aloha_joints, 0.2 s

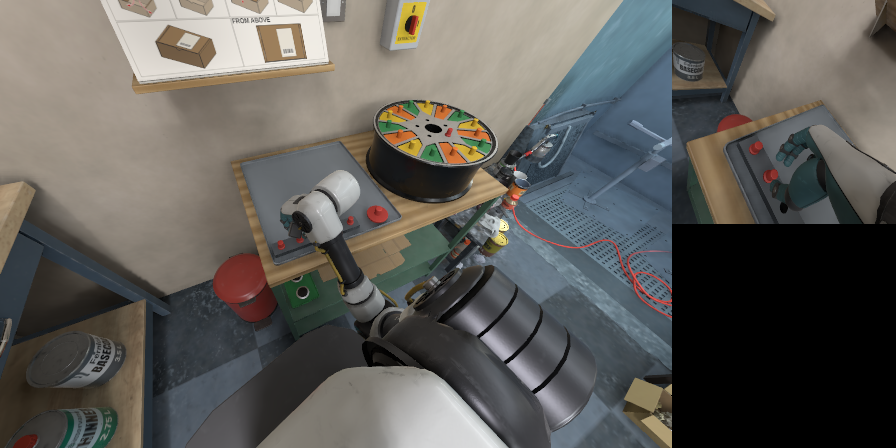R joints 11 8 137 16 -106 -4, 413 -220 871, 0 0 -100, 96 27 0, 27, tips 15 26 124, 24 67 125, 6 68 126, -10 40 66, -21 39 60. Torso joints 281. Base. Head -40 49. Camera 92 -53 1371, 44 -42 -79, -63 -77 5
[0.198, 0.135, 2.394, 0.286, -1.854, -0.070, 0.28, 0.015, 0.026, 0.124, 0.024, 0.067, 0.125, 0.006, 0.068, 0.126, -0.010, 0.040, 0.066, -0.021, 0.039, 0.060, 0.281, 0.000, 0.000, 0.000, -0.690, 0.851]

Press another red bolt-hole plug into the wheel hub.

[0.200, 0.141, 2.392, 0.291, -1.851, -0.066, 0.27, 0.015, 0.025, 0.124, 0.024, 0.067, 0.125, 0.006, 0.068, 0.125, -0.010, 0.040, 0.065, -0.021, 0.039, 0.060, 0.281, 0.000, 0.000, 0.000, -0.689, 0.851]
